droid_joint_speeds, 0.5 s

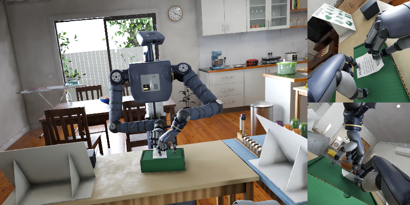R joints 16 10 -78 102 -64 -84 84, 437 41 102, 70 -5 -71, 71 -5 70, 0, tips 14 43 124, 20 52 124, 4 54 125, -12 53 121, -28 52 108. L joints 40 33 -53 95 70 -64 -32, 508 80 93, 0 0 -100, -28 96 0, 41, tips 15 -8 125, 15 -85 125, 6 -43 74, -10 -40 66, -21 -39 60. Torso joints 753. Base. Camera 1801 112 659, -98 -6 -21, -4 99 -9

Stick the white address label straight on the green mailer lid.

[0.00, 0.01, 0.00, 0.01, 0.00, 0.02, 0.01, 1.00, -0.011, -0.033, 0.012, 0.001, 0.021, 0.009, -0.001, 0.011, 0.006, 0.000, 0.002, 0.000, 0.000, 0.000, 0.000, -0.13, 0.18, 0.07, 0.25, -0.17, 0.07, 0.36, 0.56, 0.000, 0.000, 0.000, 0.000, 0.000, 0.000, 0.000, 0.000, 0.000, 0.000, 0.000, 0.000, 0.000, 0.000, 0.000, 0.000, 0.000, 0.000, 0.000]
